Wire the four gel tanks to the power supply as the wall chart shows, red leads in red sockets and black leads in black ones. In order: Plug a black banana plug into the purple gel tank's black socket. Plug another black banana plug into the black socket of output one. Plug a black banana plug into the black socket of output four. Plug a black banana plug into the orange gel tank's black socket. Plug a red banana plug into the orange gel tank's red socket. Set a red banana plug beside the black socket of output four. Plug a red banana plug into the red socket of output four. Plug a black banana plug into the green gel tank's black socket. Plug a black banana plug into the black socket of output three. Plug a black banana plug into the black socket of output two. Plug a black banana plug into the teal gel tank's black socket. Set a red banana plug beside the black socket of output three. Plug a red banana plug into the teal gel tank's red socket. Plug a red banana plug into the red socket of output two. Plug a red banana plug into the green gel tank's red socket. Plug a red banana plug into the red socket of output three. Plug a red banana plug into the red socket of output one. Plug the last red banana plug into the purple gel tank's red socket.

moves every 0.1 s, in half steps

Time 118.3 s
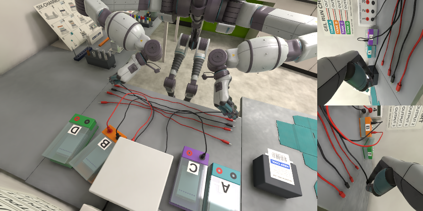C552 R449631395422557527463494407000t521545653i524571655m509556579e413570469 L593632346568558455551507586000t521455653i524430655m509444578e678567393

R518492542e508444502 L512492545e507502503
R517488534e515432496 L505486537
R519476520e517444492 L497480530t502489497i501510497
R514472498e512466492 L480476515t502491497i501508497
R504466478501502498500e510476493 L460468501t502490497i501509497
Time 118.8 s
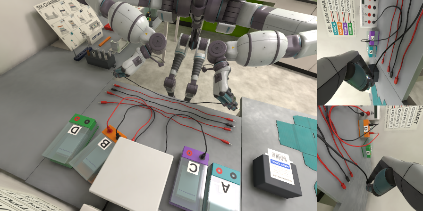C552 R454626400422557528462494408000t521545653i524571655m509556579e416557469 L591626353568558455551507586000t522456653i524429655m509444578e679566393

R493476468499500493500e499486506 L451476491500504500500t502491498i501508498
R486482469497500488500e492496516 L450484488499508502500
R483484470494500484500e486500525 L455490488498512504500i501508497
R484486473493498481500e484500530 L459492490498516504500
R483488475493498481500t505519494 L461494489498518504500t502490497i502509497
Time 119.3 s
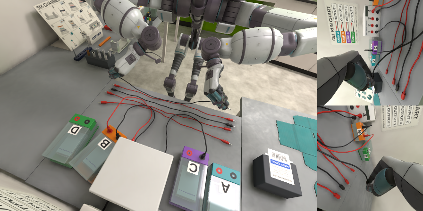C552 R451622392431568525462495408000t521545653i524571655m509556579e414555473 L579623350562558448559509580000t522456653i524429655m509444578e671563389

R483490475493498481500 L461494489498518504500t502488496i502510496
R481492474493500481500 L461496489498518504500t501490497i501509497e498494499
R481492474493498481500 L463496489500518504500e497494501
R480492476491498481500 L463496489500518504500t502491497e502496501
R482492476491498481500 L466496489497518505500
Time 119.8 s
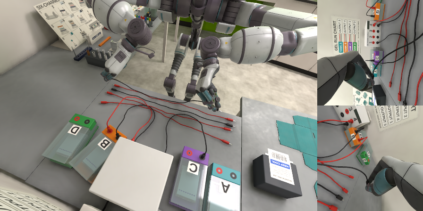C552 R446620385444580520462497408000t523545653i524570655m509556579e410557480 L568621347551560438571511569000t521455653i524429655m509444578e669562389

R482494476491498481500 L466498489497518505500
R480492476493500481500 L466498489498518504500t502489497i502511497
R480494477493500481500 L466498489498518504500t502487496i502513496
R481494478491498481500 L467500489499518506500t502489497i502511497
R481494478491498481500e487508527 L467500489499518506500t502486496i502512496
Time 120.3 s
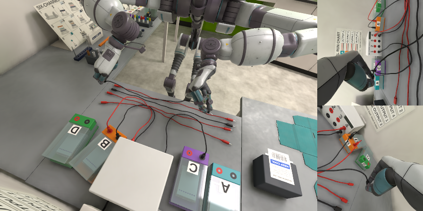C552 R442619378459590514462497408000t523545653i524570655m509556579e407560487 L558621343538560430581515557000t521456653i525430655m509444578e670563389

R481494478492498479500e491504524 L467498489498518504500t502484495i502514495
R482494476492498479500 L467500489498520504500t503483494i503516494e505504503
R481496478492500479500 L467502489497520505500t503481493i503518493e507502503
R480494477491500481500 L468498488497518505500t503483494i503515494
R481496478493498481500 L470500488500518504500t503482494i503517493
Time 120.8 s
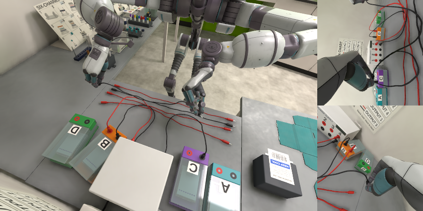C552 R438618371477597508462498407000t523545653i524570655m509556579e404563492 L548621340523560423589519542000t521455653i525430655m509444578e670564389

R482496476491498481500 L468500488500518504500
R482496476492500479500 L468502488500520504500t503483494i502515494
R480498477492500479500 L468502488497520505500t503485495i501513495
R480496477491498481500 L468502488497518505500t503483495i501515495
R481498478491498481500 L467504489498518504500t504482494i502517494
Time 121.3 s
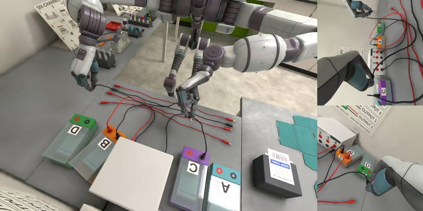C552 R434617365495600501463499407000t523545653i524570655m509556579e403566496 L538621336508560420594523526000t520455653i524430655m509444578e671567389

R481498478492500479500 L468504488498520504500t504485495i503515495e500504500
R481498478492500479500 L468504488499520506500t504487496i502513495e497504501
R481498478493498481500 L468504488499518506500t504485495i502515494
R482498476493498481500 L466504487498518504500t504483494i503517494
R480498476491500481500t502519494 L467506485498520504500t501487495i502513495
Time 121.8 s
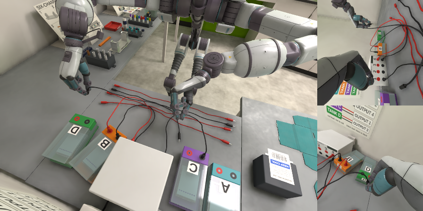C552 R430616358514599495464500407000t523545653i524570655m509556579e402570497 L529622333492558419596526509000t522450651i526435653m509444578e670568388

R480502476491500481500 L467508485499520506500
R484500482494500484500e499504502 L475508488500516504500t499503502i499496502m500502515
R493500490497500492500 L486504496499508502500t500501502i500499502
Lt500499501
L502500501t500499500i500502500
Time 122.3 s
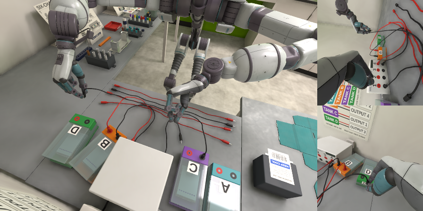C552 R427616355523597492464500407000t522545654i524571655m509556579e402571497 L524623331483558420596528500000t521451653i525433655m509446593e668571387

Lt501490497i501510497m500500498
Lt502484494i503516493m500501496
Lt501486495i502513495
Lt501494498i501505498m500500496
Lt500499500i500501500m500500496
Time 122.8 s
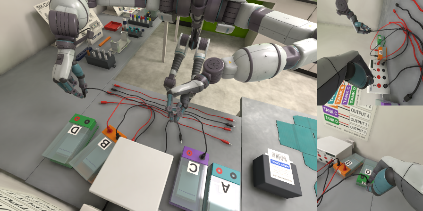C552 R427616355523597491464500407000t522545654i524571655m509556579e402571497 L524623331483558420596529500000t521450653i525434655m509446587e669571387

L510506498499500497500t500501500i500499500m500500498
L520514494500500496500t500506500i499494500m500500503
L532524493498498490500t500510500i499490500m500499506
L541532493498498481500t500510500i499490500m500499506
L539540492498496477500t500506500
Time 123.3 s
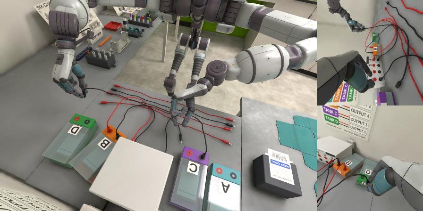C552 R427616355523597491464500407000t522545654i524571655m509556579e402571497 L532629329490558419598519501005t521460653i524424655m509446592e671569389

L530548492498496477500e486478496
L517548497498498481500
L507540499499498488500t501499500i500501500
L502526501
L500510500
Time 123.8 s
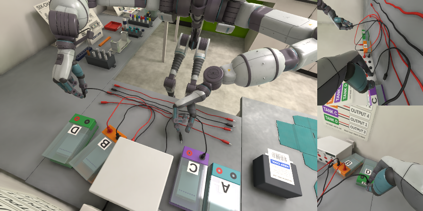C552 R427616355523597492464500407000t522545654i524571655m509556579e402571497 L536639328498557418600507503005t521460653i524423655m509446593e669569387

hold
hold
L500520500
L500540500
L500550500498502499500e492530494
L500546500
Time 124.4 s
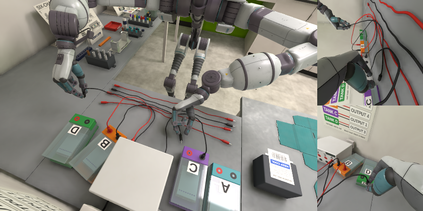C552 R427616355523597491464500407000t522545654i524571655m509556579e402571497 L535646328498557418600507502005t522460653i524424655m509446593e668573386

L500536500
L502528501
L500520500
L500514500
L500506500
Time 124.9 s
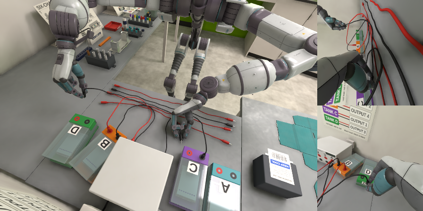C552 R427616355523597491464500407000t522545654i524571655m509556579e402571497 L535653328498557418600507502005t521460653i524424655m509446593e667578386

hold
Lt501501501
hold
L500502500
L500500500t502501500
hold
Rt504519493 L500498500
hold
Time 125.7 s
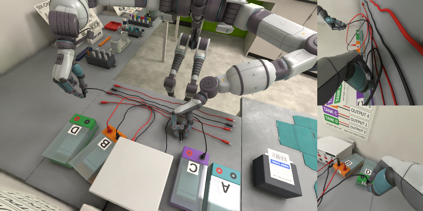C552 R427616355523597491464500407000t522545653i524571655m509556579e402571497 L535653328498557418600507502005t521460653i524424655m509446593e667578386

Lt502501501
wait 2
Lt501498500i500501500
Lt500494500i500505500
hold
Lt500494499i501505500
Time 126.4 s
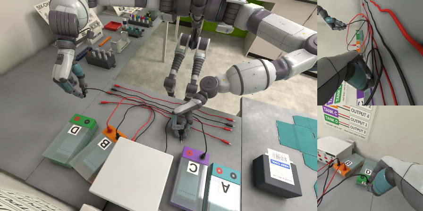C552 R427616355523597491464500407000t522545653i524571655m509556579e402571497 L535653328498557418600507502000t521457654i524427655m509446593e667578386

Li500503499
Lt501491497i502508497m500500497
Lt502486495i503514495m500501496
Lt502484494i503516494m500501496
Lt502485495m500500496
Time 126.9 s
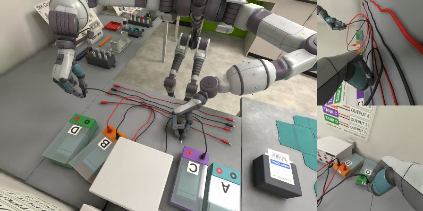C552 R427616355523597491464500407000t522545653i524571655m509556579e402571497 L535653328498557418600507502000t521454653i525428655m509446589e667578386

Lm500500496
Lm500500496
Li502515495m500500496
hold
Lm500500496
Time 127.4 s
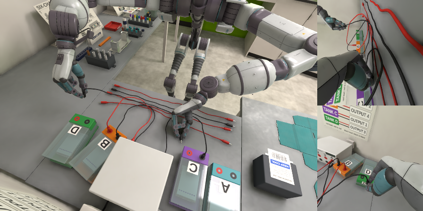C552 R427616355523597491464500407000t522545653i524571655m509556579e402571497 L535653328498557418600507502000t521454653i525428655m509446583e667578386

L500496500
L500490500
L501486503m500499498
L500484504
L499488502
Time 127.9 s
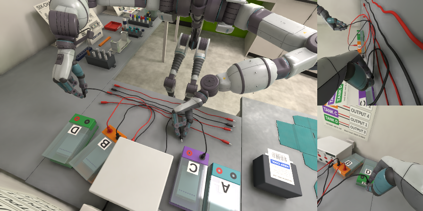C552 R427616355523597491464500407000t522545653i524571655m509556579e402571497 L536650329498557418600507502000t521454653i525429655m509445579e668577386

Lt503484495i503516494m500499499
L500500500
Li502517494
L500498500t503483494
R503492499 L497486501e498480499
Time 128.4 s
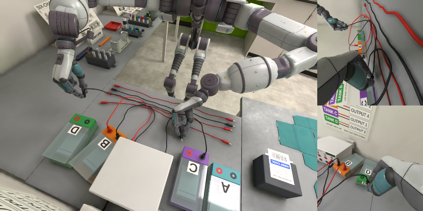C552 R427616355523597491464500407000t522545653i524571655m509556579e402571497 L535649329498557418600507502000t522454653i524429655m509444578e668576386

R503486497 L492470503
R501480494499500497500 L488454503
R498478490497500492500 L483440503
R493490481497500488500 L478428505503504503500e495452502
R484502473496498485500 L470424504504510506500e499452506
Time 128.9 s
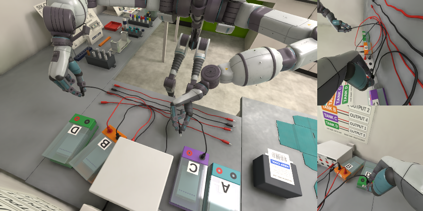C552 R427612352528596490464501407000t522545653i524571655m509556579e402571495 L532636330496557418600508501000t522454653i524429655m509444578e666567386

R478512468492498483500 L457434498501516512500e497470503
R476520467493500481500 L447452491502520514500e488494497
R478524468493500481500 L437476484503522517500e484520488
R479524468491500481500 L430504479504522520500e477550483
R480524471491500481500 L431524473503522521500
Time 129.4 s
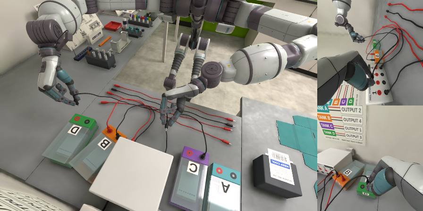C552 R422615343544589485466501406000t522545653i524571655m509556579e403577490 L515625327474557422596522484000t522454653i524429655m509444578e662567385

R483534475493498481500 L434540472502524519500
R490530478493498486500 L446546469501522516500
R498530486496500489500e504518491 L458552472500516513500
R503524493e503508495 L473548477500508509500
R503518497499500497500e502508496 L484538482
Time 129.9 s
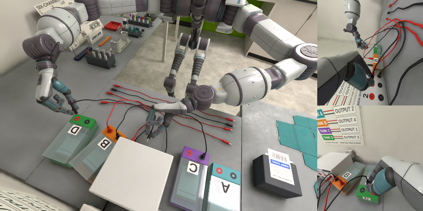C552 R420623338554582482467501406000t522545653i524571655m509556579e404584487 L501637320456555429589533470000t522454653i524429655m509444578e654588381

R504512500498500499500e500508500 L493522490499502502500
Re499502502 L497508497
hold
hold
hold
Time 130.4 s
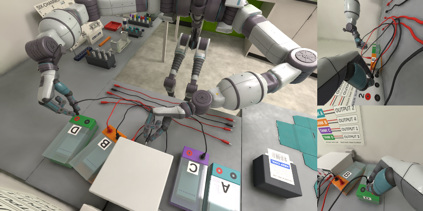C552 R421625338554582481467500406000t522545653i524571655m509556579e404585487 L500640319454554429589534469000t522454653i524429655m509444578e653592381

hold
hold
hold
R513504495 L495514496499498502500
R528512491501500498500 L489528490
R532520488 L487534485
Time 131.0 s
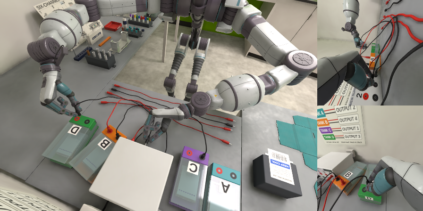C552 R424626337555581481467501406000t522545653i524571655m509556579e405585486 L499643318455554429589535470000t522454653i524429655m509444578e652596381

R527520488 L485526484
R519514493 L488518488
R510508498 L493508492
R504504500
hold
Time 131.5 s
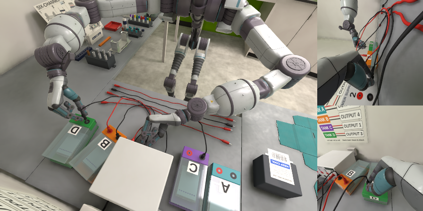C552 R428629335555581481467501406000t522545653i524571655m509556579e405587485 L497647314455553429589535470000t522454653i524429655m509444578e649600381

R500500500
hold
hold
R500504500 L497500497i503518493
R500508500 L496502494498500499500
R500508500499500502500t502518494 L496502494
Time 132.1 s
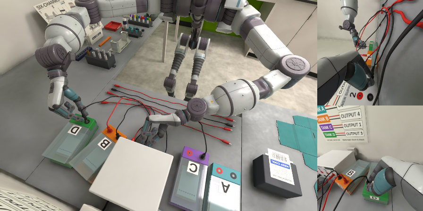C552 R428630335555581481467501406000t522545653i524571655m509556579e405587485 L496647314455553428589534469000t522454653i524429655m509444578e648600380

R500508500 L496500494
R500506500 L498498495
R498504499 L500500496
R500504500 L500500496
R500506500 L498500495
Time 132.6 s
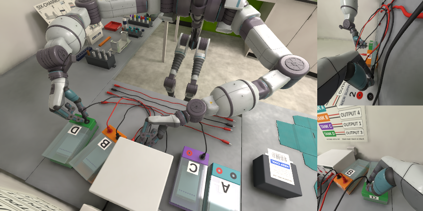C552 R428632335554582481467500406000t522545653i524571655m509556579e405588485 L496647313455553428589534469000t522454653i524429655m509444578e647600380

hold
hold
hold
R500504500 L500502496
R500506500 L498500495
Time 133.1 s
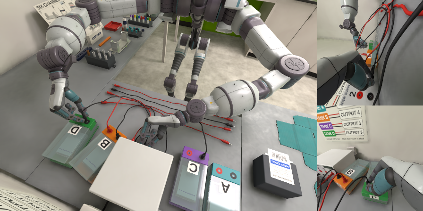C552 R428632335554582481467500406000t522545653i524571655m509556579e405588485 L496647312455553428589534469000t522454653i524429654m509444578e647600380

Re499494502 L498500495
R500506500 L499502493
R501508498 L500502491
R501510498 L498500490
L498502490
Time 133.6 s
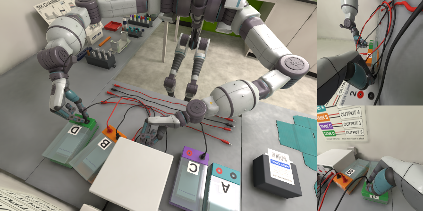C552 R428632335554582481467500406000t522545653i524570655m509556579e405587485 L496646311455553428589534469000t523449651i525435653m509444578e646600380

R500510500 L496504494t500490497i501508497
R500510500 Lt499495499i500503499
Lt499503501i499493502m500501515
Lt499500501
hold
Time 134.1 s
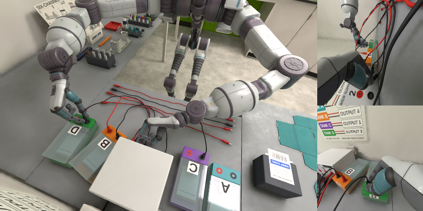C552 R428633335554582481467500406000t522545653i524570655m509556579e405588485 L495647311455553428589534469000t521451653i524429654m509446592e646600380

Lt500498501
Lt500498499i500504499
Rt503517494i503483493 Lt501491497i502511497m500500496
Rt501508498i501492498 Lt502484494i503517494
R500500500t500499500i500501500 Lt502485494i503516494m500500496
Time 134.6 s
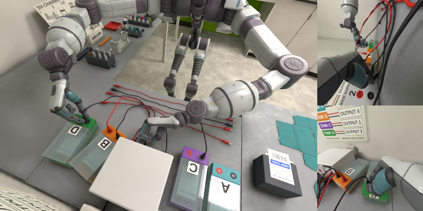C552 R428633335554582481467500406000t522545654i524571655m509556579e405588485 L495647311455553428589534469000t522447652i525432654m509445589e646600380

Lt499502501i499498501m500500503
Li500499502
Rt500499500i500501500 Lt500502501i500500501
Rt500499500i500502500 Li500504500
Rt500496500i499504500 Lt501494498i501507498m500500499
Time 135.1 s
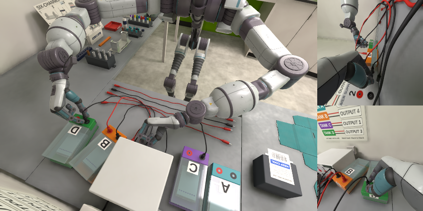C552 R428633335554582481467500406002t521542654i524574655m509556579e405588485 L495647311455553428589534469000t521450653i525432655m509445593e646600380

Lt501487495i502513495m500501496
Rt500498500i500501500m500499503 Lt502485495i503513495
R503498499m500498505 Lt501494498i501505498m500500496
R503496497t500501500m500499509 Lt500499499i500501499m500500496
R505496498m500501506 Lt500499499m500500496
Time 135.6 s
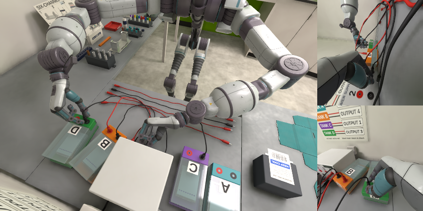C552 R429633335554582481467500406004t521540654i524576655m509554586e405587484 L495647311455553428589534469000t521449652i525432655m509446586e646600380

R505496498m500500504 Lm500500497
Rm500500503 Li501502500
hold
Rm500500504 Lm500500501
Li500502499
hold
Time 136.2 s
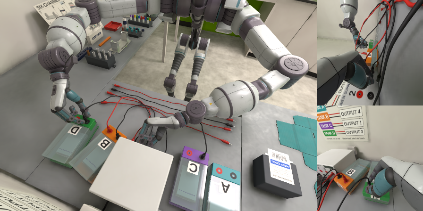C552 R429633335554582481467500406004t521540654i524575655m509554592e406587484 L495647311455553428589534469000t521449652i526432655m509446585e646600380

Rt500505500i500496500
Rt500506500i500494500
Rt500504500i501494500
Rt500508498i501493498
Rt502523491i504479491m500500497
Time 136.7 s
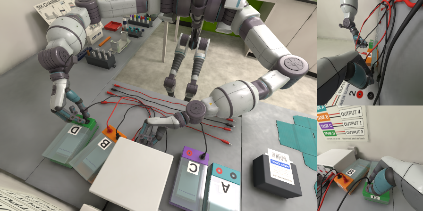C552 R429632335554582481467500406000t521543654i524572656m509554593e406587484 L495647311455553428589534469000t521449652i525432655m509446585e646600380

Rt504536484i506467483m500499496 Li500503500
R501502498t505539481i507463480m500500496
R501504498i507463481m500500496
R501508498m500500496
R501516498t506537483m500500496
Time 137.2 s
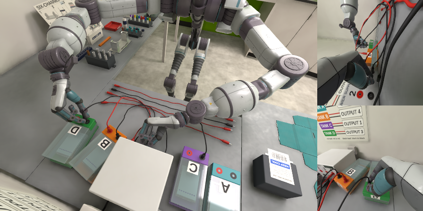C552 R429633335554582481467500406000t521546653i524571655m509554586e406587484 L495647311455553428589534469000t521449652i525433655m509446585e646600380

R500526500m500500496
R500532500
R501538498m500500496
R502540496
R503538499
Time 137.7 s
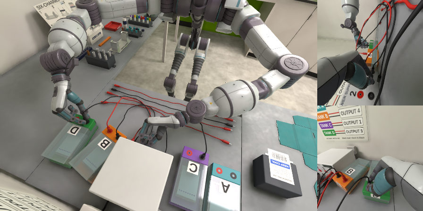C552 R429635335554581480466499406000t522546653i524571655m509554580e406589484 L495646311455553428589534469000t521449652i525433655m509446585e646600380

R504538500t505537482m500502498
hold
hold
hold
hold
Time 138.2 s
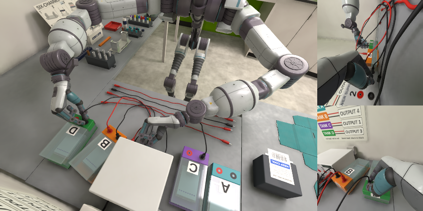C552 R428635334554581479466499406000t522547652i524573655m509556578e406589484 L495646311455553428589534469000t521449652i525433655m509446585e646600380

hold
hold
hold
hold
R511536501
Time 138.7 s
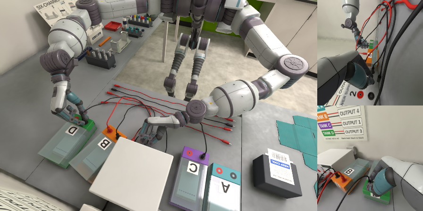C552 R428635334554581479466498406000t523548652i524573655m509556578e406589484 L495646311455553428589534469000t521449652i525433655m509446585e646600380

hold
hold
R509522500t503530487i507466484 L500494504498500490500
R509510500t501513496i503485495 L500486513495500482500t501500500i500500499m500500502
R508502502t501500500i500499500 L501478516493500477500t500506501i499495500m500500505
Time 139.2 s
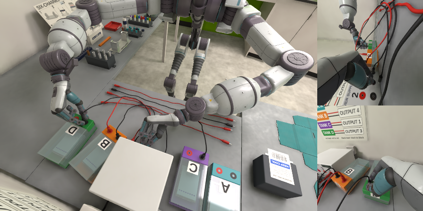C552 R428635334554582480466499406000t522548652i524574655m509556578e406589484 L496645312458554427591528469000t521450652i525433655m509446586e645591378

R506496501t500499500i500501500 L503480517493502472500t501511500i499490500m500500507
R504490502e500488500 L504474515493500472500t500510500
R497486503t501499499i500499499 L506476511496498476500
R489478504t501498499i500500499 L503484508498500486500
R484472506t501497500i500502500
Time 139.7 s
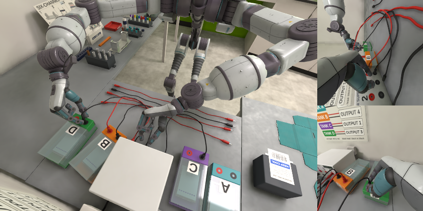C552 R428632335554582481467500406001t523545652i523577655m509556578e406587484 L497639316469556424594507467006t521461653i524423655m509446592e637563378

R482460505t500498500i500501499 Lt500500501i499501500
R482448505t499498501i500501500m500498503
R481436507t499497501i500499500m500499504
R481430507m500499509e498470504
R487432505t499498501m500501506e499468502
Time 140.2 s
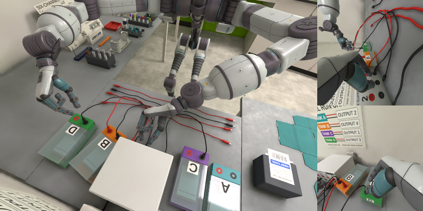C552 R423617337554582481467500406004t522541653i524577655m509555583e405582486 L497639316469557424594507467006t521461654i524424655m509446592e636562378

R492440503m500500504e501474498
R496454500m499500503
R498464499
R500482500m500500503
Rm500500503
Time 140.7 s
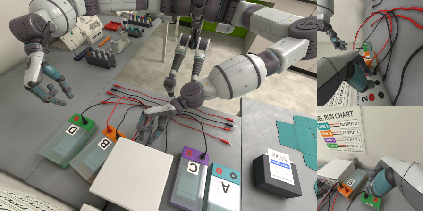C552 R422605337554582481467500406006t522540653i524577655m508555590e405577486 L497639316469557424594507467005t521461654i524424655m509446592e636562378

hold
Rm500500502
R500500500 L500504500
L500520496
L498536490500502500500
L496546489500504500500
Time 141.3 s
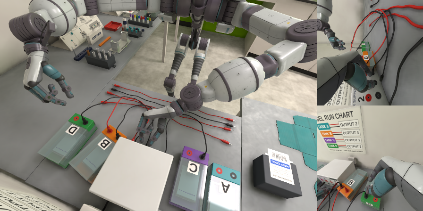C552 R422605337554582481467500406006t522540653i524577655m509555593e405577486 L496643315469557424594507467005t521461654i524424655m509446592e635565377

L498546490500504500500
L498538495
L499526497
L500520500
L500514500m499500501
